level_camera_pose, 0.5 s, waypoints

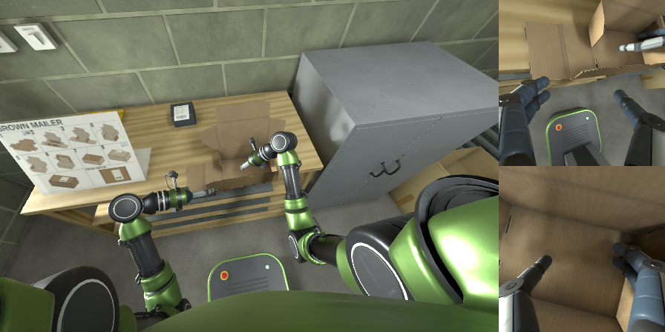R 18 663 450, -18 91 38, 87 -3 48, 90, tips 0 -54 146, 12 53 147, -12 53 147. L -192 601 281, 31 78 55, 95 -31 -9, 95, tips 0 57 145, 12 -55 147, -12 -55 146. Base. Head -10 57. Camera 694, 0 84 55, 100 0 0
R504666362482591538587497548090t500500500i500500500m500500500 L452650320531578555595469491095t500500500i500500500m500500500 B500500500 E500500

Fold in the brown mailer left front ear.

R504671362482591539588497548091 L448659319514595528596479520096i500499500
